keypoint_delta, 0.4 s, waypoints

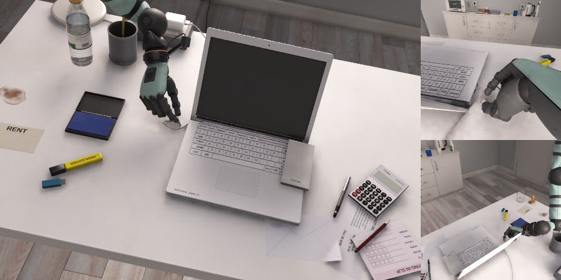R 5 871 857, 48 84 -24, -35 -7 -94, 4, tips 15 33 124, 22 60 125, 5 43 74, -11 40 66, -27 37 60. Base. Camera 1628, 8 74 67, 99 -11 0

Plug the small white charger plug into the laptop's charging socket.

R504508496502500505498500497t500499500i500500500m500500500r500500500l500500501 B500500500
